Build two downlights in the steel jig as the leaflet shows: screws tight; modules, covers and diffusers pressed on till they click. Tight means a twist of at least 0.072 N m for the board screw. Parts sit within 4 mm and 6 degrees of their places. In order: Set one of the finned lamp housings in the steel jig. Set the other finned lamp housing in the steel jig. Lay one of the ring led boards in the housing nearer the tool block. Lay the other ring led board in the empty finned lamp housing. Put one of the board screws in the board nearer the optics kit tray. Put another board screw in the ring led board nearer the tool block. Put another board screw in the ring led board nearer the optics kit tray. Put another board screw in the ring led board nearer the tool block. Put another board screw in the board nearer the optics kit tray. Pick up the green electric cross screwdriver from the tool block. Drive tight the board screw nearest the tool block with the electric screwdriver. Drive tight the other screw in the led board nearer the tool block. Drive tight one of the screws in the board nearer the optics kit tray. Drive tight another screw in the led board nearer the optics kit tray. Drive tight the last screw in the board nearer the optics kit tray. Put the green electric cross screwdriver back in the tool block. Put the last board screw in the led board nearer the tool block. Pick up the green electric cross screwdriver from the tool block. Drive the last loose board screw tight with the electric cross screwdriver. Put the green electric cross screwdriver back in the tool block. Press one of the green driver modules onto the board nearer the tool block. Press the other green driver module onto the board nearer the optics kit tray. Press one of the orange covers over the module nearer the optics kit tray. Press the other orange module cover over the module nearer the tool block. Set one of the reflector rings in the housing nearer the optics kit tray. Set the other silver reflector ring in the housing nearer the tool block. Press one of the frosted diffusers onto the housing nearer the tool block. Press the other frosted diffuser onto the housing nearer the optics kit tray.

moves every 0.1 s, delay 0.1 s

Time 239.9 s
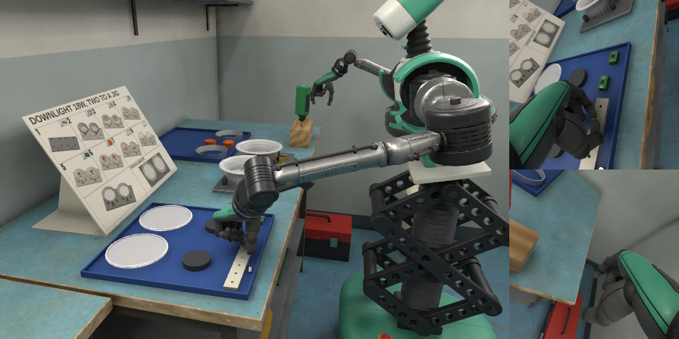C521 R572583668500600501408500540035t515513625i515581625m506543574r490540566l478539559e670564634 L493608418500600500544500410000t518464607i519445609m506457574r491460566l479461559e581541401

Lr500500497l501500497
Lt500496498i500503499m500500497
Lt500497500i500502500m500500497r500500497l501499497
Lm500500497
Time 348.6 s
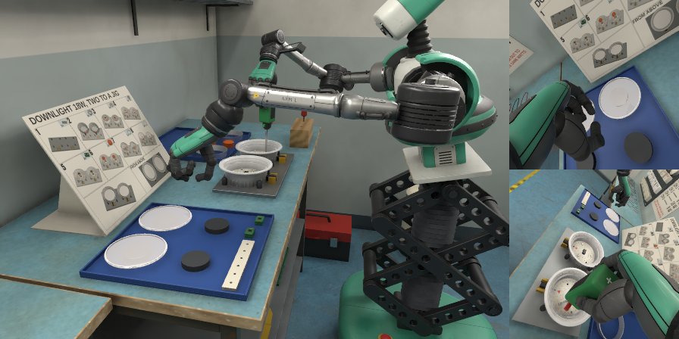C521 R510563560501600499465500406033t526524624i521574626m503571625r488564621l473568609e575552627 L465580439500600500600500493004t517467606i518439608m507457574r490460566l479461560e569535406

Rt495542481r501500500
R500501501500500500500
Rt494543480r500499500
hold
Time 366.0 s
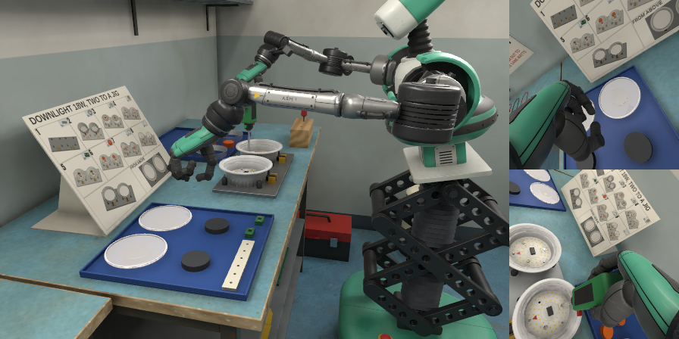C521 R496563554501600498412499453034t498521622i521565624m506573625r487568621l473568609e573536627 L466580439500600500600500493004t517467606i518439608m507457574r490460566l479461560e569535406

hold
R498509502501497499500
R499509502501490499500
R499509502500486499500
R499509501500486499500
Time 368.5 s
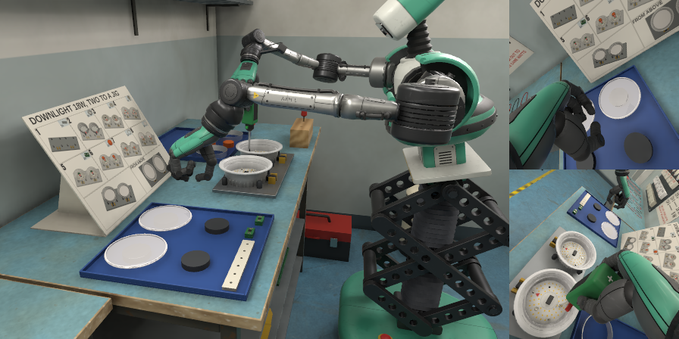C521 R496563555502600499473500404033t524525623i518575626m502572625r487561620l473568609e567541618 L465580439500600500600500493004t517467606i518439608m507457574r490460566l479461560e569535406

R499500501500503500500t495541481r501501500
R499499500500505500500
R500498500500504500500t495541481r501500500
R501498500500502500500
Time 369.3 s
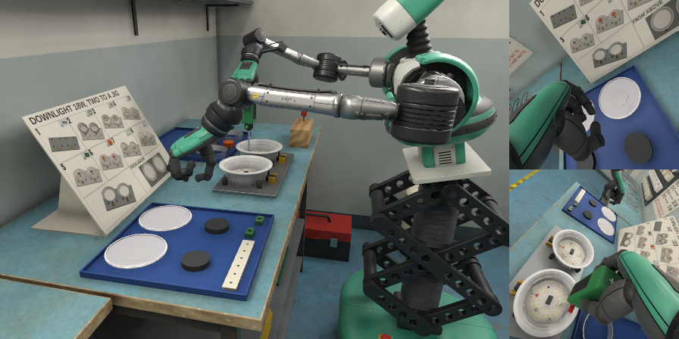C521 R496562555503600500467501406035t516524624i519574625m503574626r487564621l473568609e567540619 L465580440500600500600500493004t517467606i518439608m507457574r490460566l479461560e569535406

R501496500
Ri501471490r502495498
hold
hold
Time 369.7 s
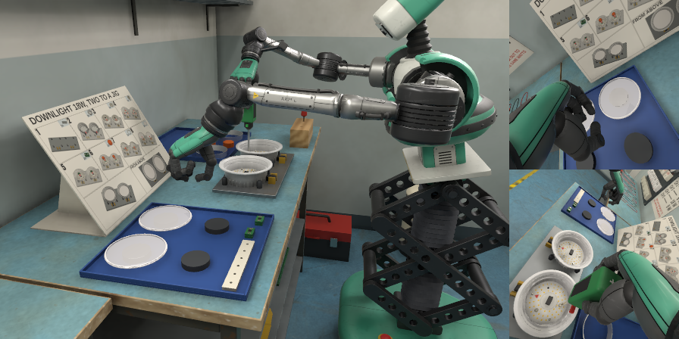C521 R496561555503600500466501406035t514523624i519573625m503574626r487564621l473568609e567540619 L465580439500600500600500493004t517467606i518439608m507457574r490460566l479461560e569535406

R500490500
R500481499500501500500
R500473494500504500500
R501472488500507500500
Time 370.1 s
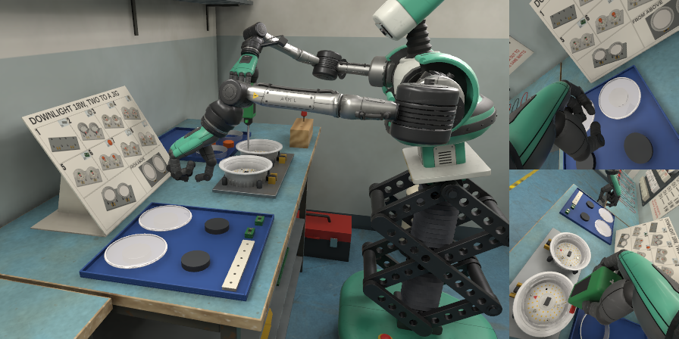C521 R496557554503600500465501406036t514523624i520573625m504574626r487565621l473568609e567538618 L465580440500600500600500493004t517467606i518439608m507457574r490460566l479461560e569535406

R501479478500512500500e499485495
R501491471500517500500
R501498468500519500500
R502499467500519501500
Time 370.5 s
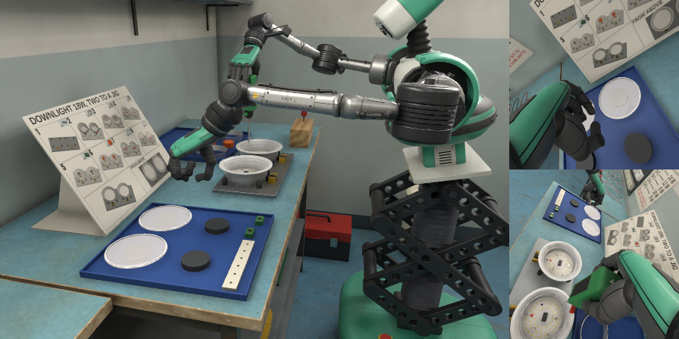C521 R496550547503600499451501413036t513523624i520573625m504574626r487565621l473568609e566533616 L465580440500600500600500493004t517467606i518439608m507457574r490460566l479461560e569535406

R502498467500519501500
R502498467500519501500
R502498467500519500500
R502499467500519500500e495485482
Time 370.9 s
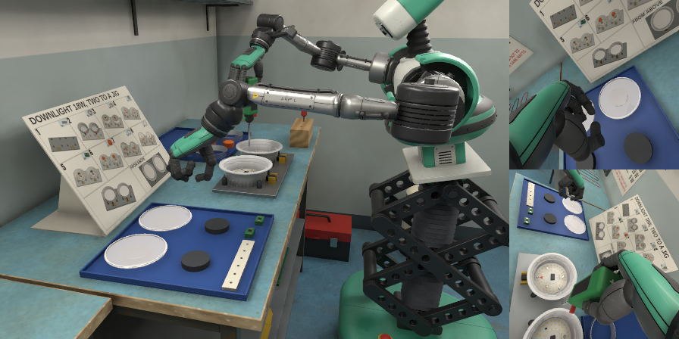C521 R496550531502600499426501432036t513523624i520573625m504574626r487565621l473568609e564529611 L465580440500600500600500493004t517467606i518439608m507457574r490460566l479461560e569535406

R502504468500518500500e494485479
R502509471500517501500
R502517480500512501500
R501520490500506500500t504544481m501482494
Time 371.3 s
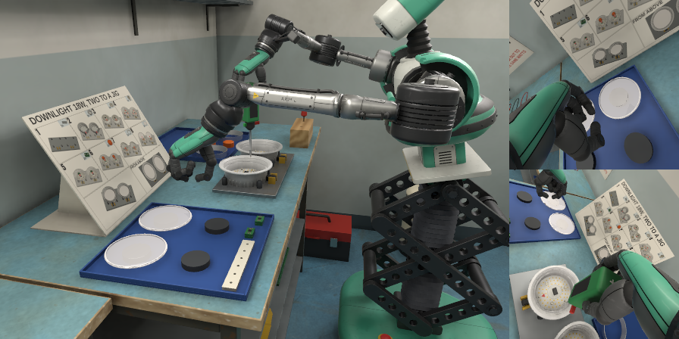C521 R497554518502600498412501453036t513523624i520573625m504574626r487565621l473568609e561524603 L465580439500600500600500493004t517467606i518439608m507457574r490460566l479461560e569535406

R501515497
hold
hold
hold
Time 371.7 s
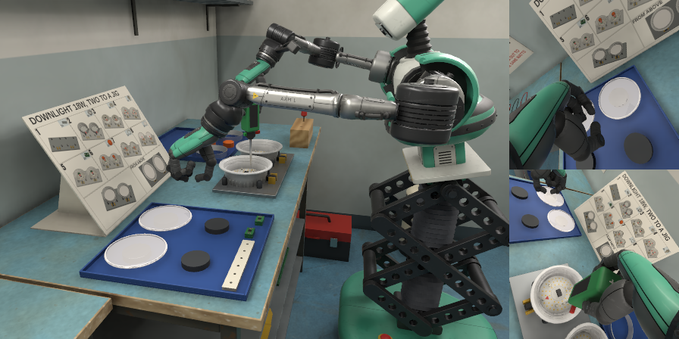C521 R497559517502600498410501455036t513522624i520572625m504574626r487565621l473568609e560526602 L465580440500600500600500493004t517467606i518439608m507457574r490460566l479461560e569535406

hold
hold
R503499499
R507500498
R507501497
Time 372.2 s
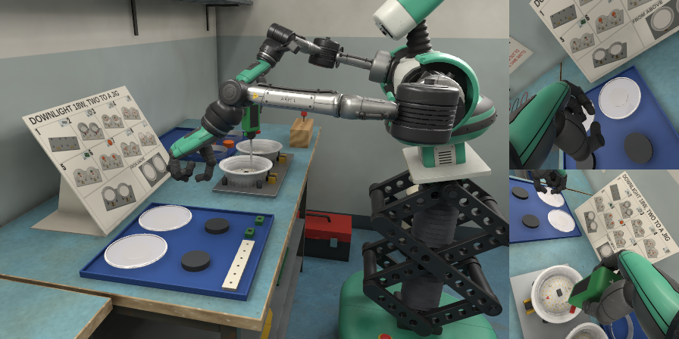C521 R498559517502600498411501455036t513522624i520572625m504574626r487565621l473568609e561526602 L465580439500600500600500493004t517467606i518439608m507457574r490460566l479461560e569535406

R505502498
R503502499
R501502500
R500501500t505544480r501495499
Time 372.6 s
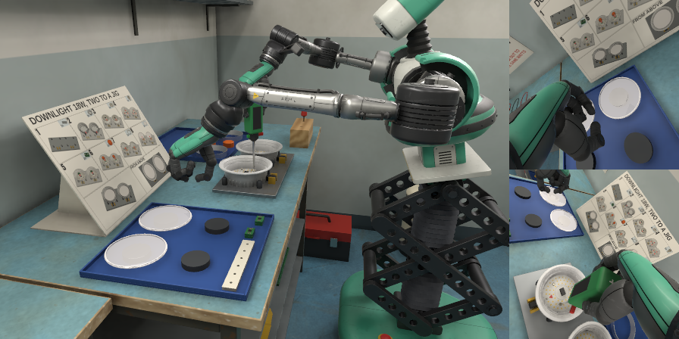C521 R500560516502600498411501455036t513522624i520572625m504574626r487564621l473568609e561526602 L465580439500600500600500493004t517467606i518439608m507457574r490460566l479461560e569535406

R500501500
hold
R501500500r501497499
R501500500
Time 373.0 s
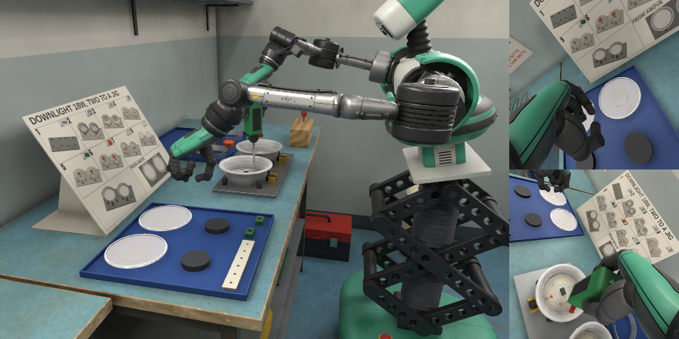C521 R500561516502600498411501455036t514522624i520572625m504574626r487564621l473568609e561527602 L465580439500600500600500493004t517467606i518439608m507457574r490460566l479461560e569535406

R500501500
hold
hold
hold
R501500500
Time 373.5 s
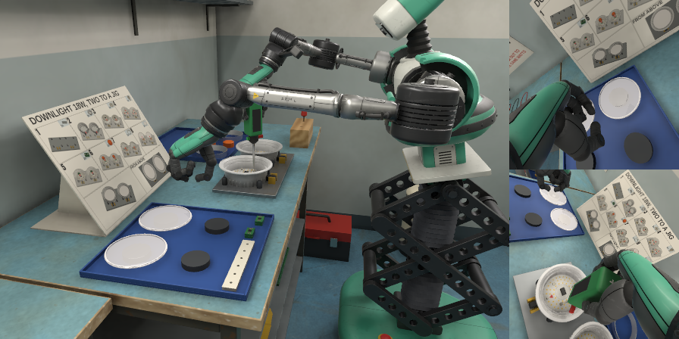C521 R500562516502600498411501455036t514522624i520572625m504574626r487564621l473568609e560527602 L465580439500600500600500493004t517467606i518439608m507457574r490460566l479461560e569535406

R501503500
R501505500
R500506500
R500507501
R500508501
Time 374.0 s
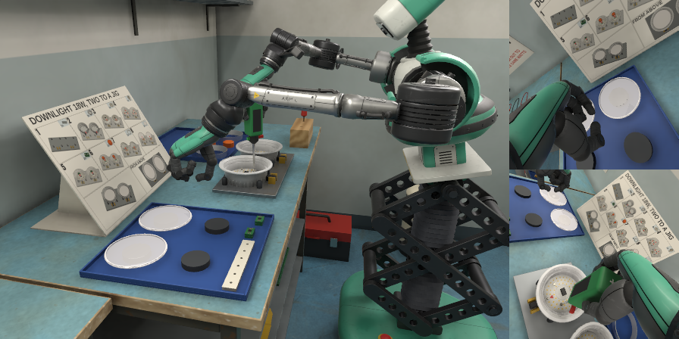C521 R500562516502600498411501455036t514522624i520572625m504574625r487564621l473568609e560527602 L465580439500600500600500493004t517467606i518439608m507457574r490460566l479461560e569535406

hold
R500508500
hold
Rt506544480m500482493r501496499
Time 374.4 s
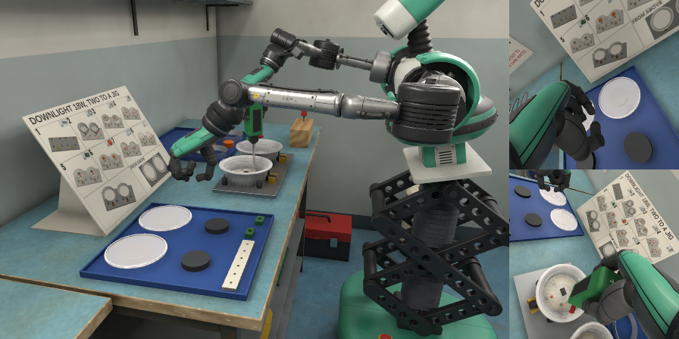C521 R500562516501600498411500455035t514522624i520572625m504574625r487564621l473568609e560528602 L466580439500600500600500493004t517467606i518439608m507457574r490460566l479461560e569535406

R500508501
hold
R500508501m500483494r501498500
hold
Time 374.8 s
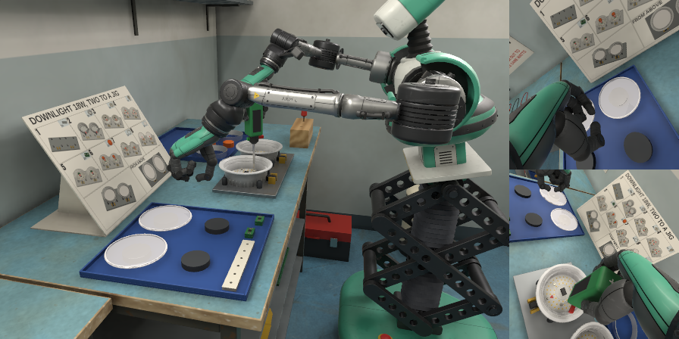C521 R500562516502600498411501455035t516522624i520572625m503573625r487563621l473568609e560528603 L465580439500600500600500493004t517467606i518439608m507457574r490460566l479461560e569535406

hold
R500508500t503544480r501501500
hold
R500508500
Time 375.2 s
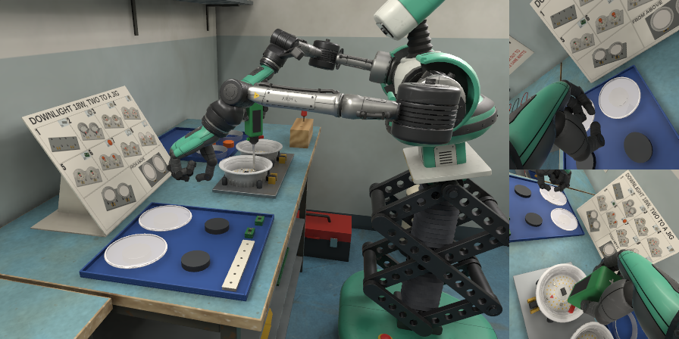C521 R500562516502600498411500455035t516522624i520573625m503573625r487563621l473568609e560528603 L465580439500600500600500493004t517467606i518439608m507457574r490460566l479461560e569535406

Rr501498500
R499508501
hold
R500509501t502544480r501500500
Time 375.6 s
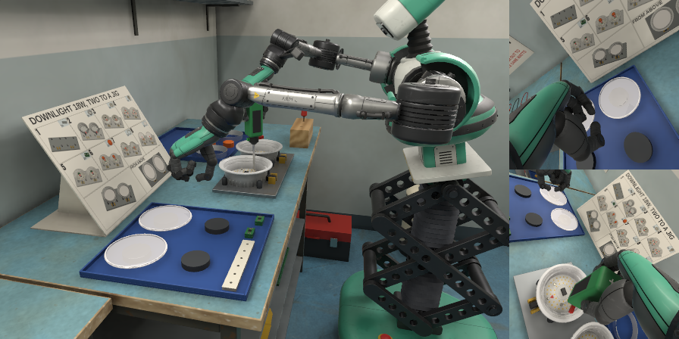C521 R500563516502600498411501455035t516522624i520573625m503573625r487563621l473568609e560528602 L465580439500600500600500493004t517467606i518439608m507457574r490460566l479461560e569535406

hold
hold
Rr502498500
hold
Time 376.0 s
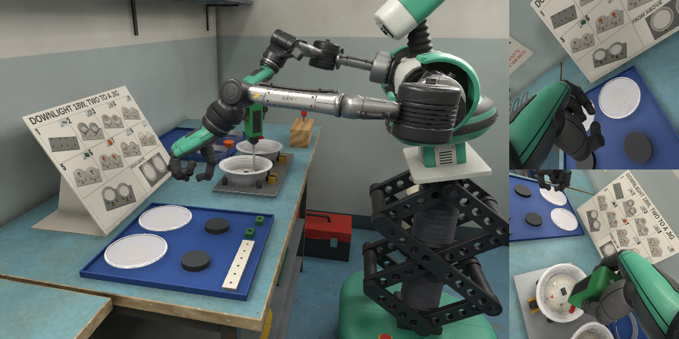C521 R500563516501600498411500455035t515523624i520572625m503573625r487564621l473568609e560528603 L466580439500600500600500493004t517467606i518439608m507457574r490460566l479461560e569535406

hold
hold
Rr501499500
R500508500
